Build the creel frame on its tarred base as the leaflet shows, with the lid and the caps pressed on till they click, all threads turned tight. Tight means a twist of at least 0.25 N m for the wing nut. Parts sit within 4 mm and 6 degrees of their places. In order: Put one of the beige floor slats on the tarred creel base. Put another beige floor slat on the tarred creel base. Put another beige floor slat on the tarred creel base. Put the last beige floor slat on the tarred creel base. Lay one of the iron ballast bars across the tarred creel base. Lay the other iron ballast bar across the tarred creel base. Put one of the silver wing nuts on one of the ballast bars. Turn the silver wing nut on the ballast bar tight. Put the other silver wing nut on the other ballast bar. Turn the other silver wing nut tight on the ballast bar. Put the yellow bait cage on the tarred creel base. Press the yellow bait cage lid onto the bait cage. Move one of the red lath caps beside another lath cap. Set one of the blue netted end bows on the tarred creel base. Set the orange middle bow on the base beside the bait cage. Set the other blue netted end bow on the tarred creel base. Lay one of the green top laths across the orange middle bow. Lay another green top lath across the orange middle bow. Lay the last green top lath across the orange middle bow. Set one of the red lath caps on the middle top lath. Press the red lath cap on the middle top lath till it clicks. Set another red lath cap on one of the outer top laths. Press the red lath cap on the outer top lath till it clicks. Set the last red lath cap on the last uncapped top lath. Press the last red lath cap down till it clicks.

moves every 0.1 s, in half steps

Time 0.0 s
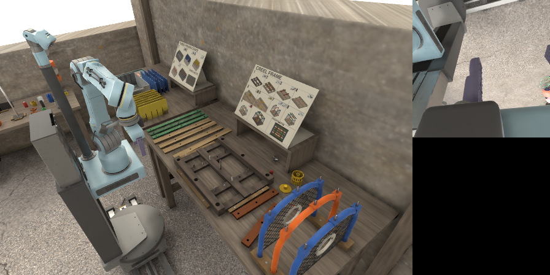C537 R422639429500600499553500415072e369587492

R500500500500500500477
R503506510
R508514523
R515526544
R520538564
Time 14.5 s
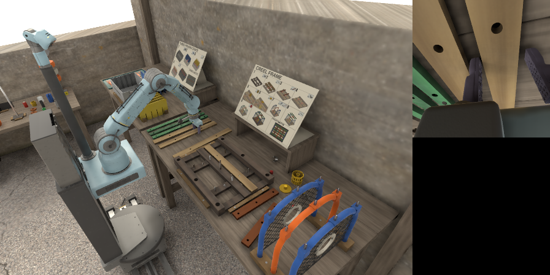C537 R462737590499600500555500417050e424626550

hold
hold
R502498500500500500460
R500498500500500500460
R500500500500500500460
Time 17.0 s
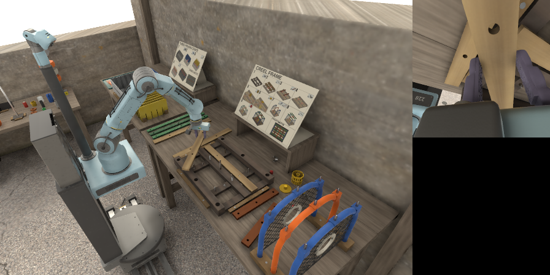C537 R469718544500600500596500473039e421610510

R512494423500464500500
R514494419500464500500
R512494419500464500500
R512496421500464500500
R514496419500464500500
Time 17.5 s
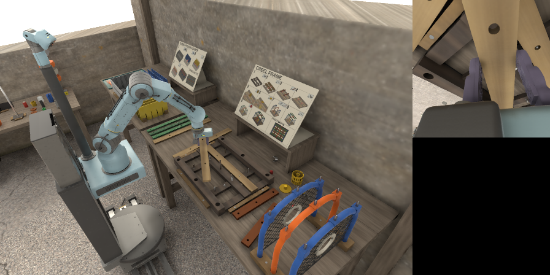C537 R473717520500600500599500512039e420610494

R514498419500464500500
R512500421500464500500
R512504419500464498500
R512510421498466498500
R511530427498472500500e510528446
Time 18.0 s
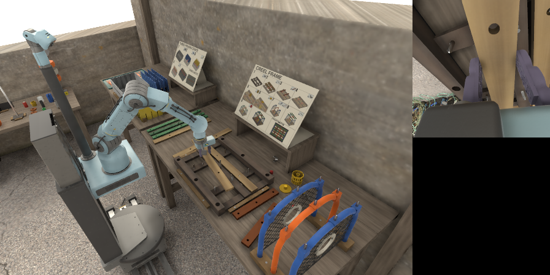C537 R476718497500600500589500545039e419612479

R509550442500480500500e519538451
R507550465500488500500e520532473
R503536491
R500518502
R500506500
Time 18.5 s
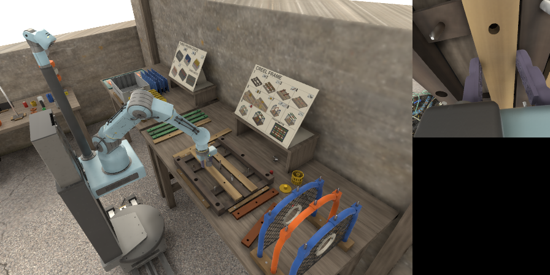C537 R478729490500600500584500554039e423620472

hold
hold
R498504502498498498500
R497508507
R499514504498498498500
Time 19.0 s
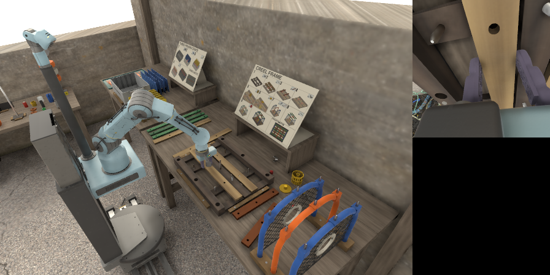C537 R477730490501600499584500555039e424620473

R500516500
R500510500
hold
hold
R500500500500500500510
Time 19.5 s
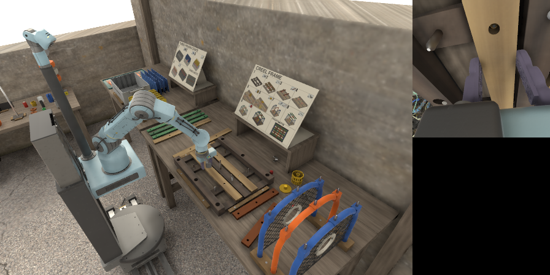C537 R477732490501600499583500555039e425621473

R500500500500500500508
hold
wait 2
R498500500
R498500498
hold
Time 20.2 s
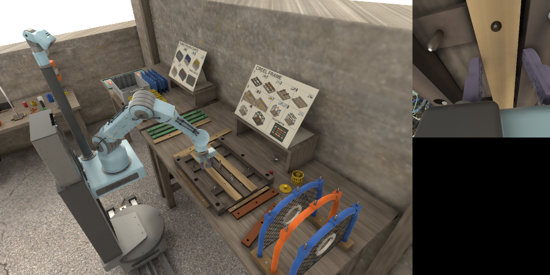C537 R477732490501600499583500555047e425621473

hold
hold
R500482500
R499462504500502500500
R492444526500506500500
R485442549500514500503
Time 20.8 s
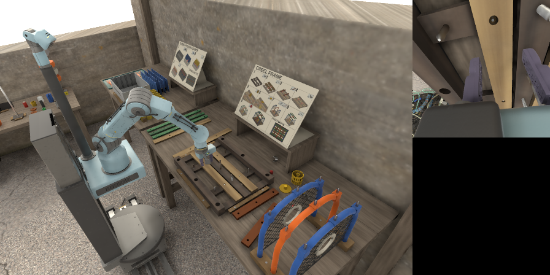C537 R476725492501600499585500553047e421616475

R481460572500524500500
R477486585500534500500
R475502587500538502500
R473504585500538500500
R474506583500538500500
